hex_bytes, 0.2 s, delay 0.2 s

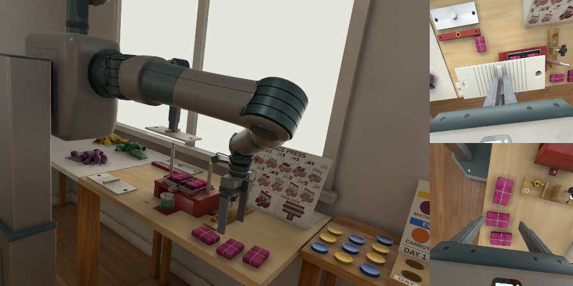R 105 453 864, -1 100 1, 59 0 81, 102. L -152 248 1256, -1 100 0, 78 1 -63, 11. Base. Camera 542, 3 22 97, 99 -11 0

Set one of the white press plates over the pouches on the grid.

7FD80085A8008008003437D39D984B800800800FFF800800800
